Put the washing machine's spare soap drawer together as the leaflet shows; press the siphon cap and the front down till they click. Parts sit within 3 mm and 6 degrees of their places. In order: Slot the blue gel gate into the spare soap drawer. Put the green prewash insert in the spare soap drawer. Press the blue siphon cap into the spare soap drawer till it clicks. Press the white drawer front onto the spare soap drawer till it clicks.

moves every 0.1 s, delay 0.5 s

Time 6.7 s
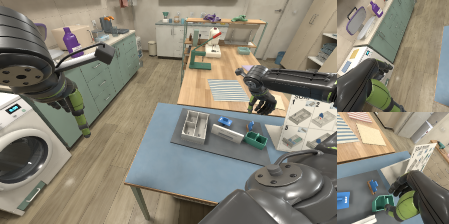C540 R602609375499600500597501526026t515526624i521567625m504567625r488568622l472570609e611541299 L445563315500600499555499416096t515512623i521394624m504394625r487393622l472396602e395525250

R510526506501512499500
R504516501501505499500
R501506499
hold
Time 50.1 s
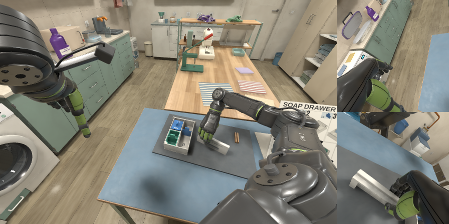C540 R552642361501600500448501414017t516529624i521562625m504561625r487561621l472559609e593578320 L445563314500600499555499416096t515512623i521394624m504394625r487393622l472396602e395525250

R489482513500536500500
R488494515500539500500
R488498516501540501500
R488499516501540501500
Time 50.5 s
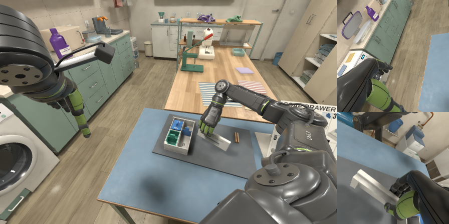C540 R551630362501600500440501420017t516529624i520562625m504561625r487561621l472558609e595574319 L445563314500600499555499416096t515512623i521394624m504394625r487393622l472396602e395525250

R488498515501539500500
R488499515501539500500
R488499515501540500500
R488499514501539500500t499520494l500499500
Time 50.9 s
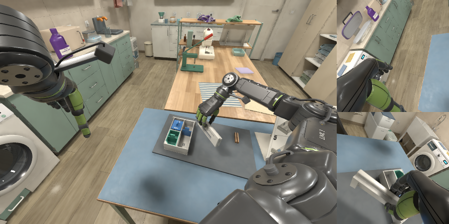C540 R546623368501600500407501462017t516529624i520562625m504561625r487561621l472558609e600568316 L445562314500600499555499416096t515512623i521394624m504394625r487393622l472396602e395525250

R489499514502537500500
R489500513501535500500
R489500513501535501500
R489499514501536500500
